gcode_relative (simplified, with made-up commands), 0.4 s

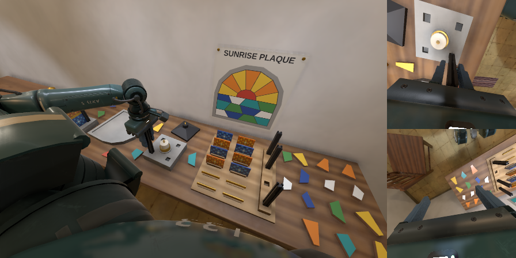R 373 -303 393, 0 0 -100, 0 100 0, 110. L 288 436 100, -1 1 -100, -98 -22 1, 30. Base. Head 39 42. Camera 94 53 520, 57 46 -68, 63 -78 0

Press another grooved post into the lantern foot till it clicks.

T2 G91 G1 X1.1 Y-6.5 Z67.0
